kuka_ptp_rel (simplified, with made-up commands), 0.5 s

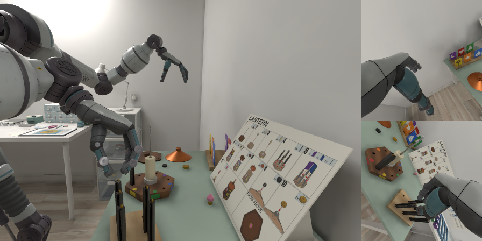R joints 56 64 -62 138 17 -84 40, 536 -268 169, 16 -44 -88, 94 35 0, 17, tips 21 39 153, 34 77 155, 10 77 155. L joints 55 57 -8 103 56 -91 15, 701 502 399, 0 0 -100, -100 0 0, 119, tips 21 14 152, 30 -130 154, 6 -130 154. Torso joints 521. Base. Camera 657 -726 371, 7 98 -18, 100 -7 2

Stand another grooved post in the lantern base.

R: PTP_REL {A1 -2.96, A2 -1.11, A3 -2.07, A4 -2.67, A5 -4.94, A6 2.30, A7 1.05}
R: GRIP(17.7)
